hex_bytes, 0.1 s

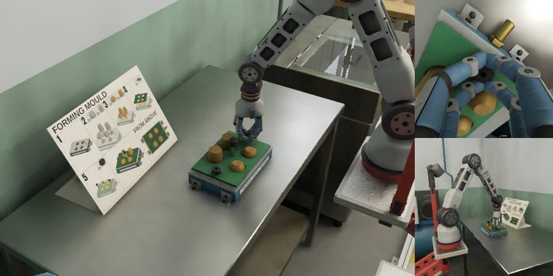R 136 900 1223, -1 100 0, 99 1 10, 0, tips 21 -2 145, 18 5 146, -18 2 145, -18 -3 146. Base. Camera 981, 0 60 80, 100 0 0

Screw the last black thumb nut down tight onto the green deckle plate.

7FC7FE801808800832FFF8017418408008D98678008D9866800719867800800800
